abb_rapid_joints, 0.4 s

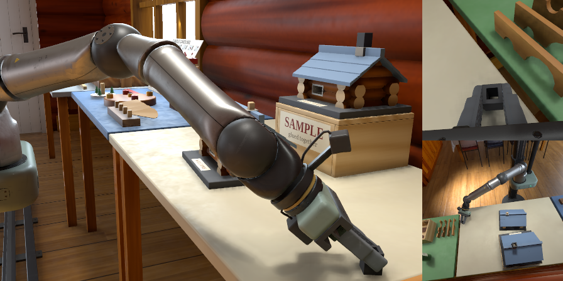R joints 42 71 -44 55 -80 -46 -83, 530 -686 25, 67 -38 -64, -49 -87 1, 23. Torso joints 387. Base. Camera 116 -1075 317, 40 88 -25, 91 -41 1
MoveAbsJ [42.1,70.9,-44.2,55.2,-79.8,-46.2,-83.0], vmax, fine, tool0;
g_MoveTo 23.0;
Set_torso [386.9];
Set_base [0.0,0.0,0.0];

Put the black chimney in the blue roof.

MoveAbsJ [41.5,69.6,-44.7,56.1,-80.5,-46.8,-82.3], vmax, fine, tool0;
g_MoveTo 12.7;
Set_base [0.0,0.2,0.0];
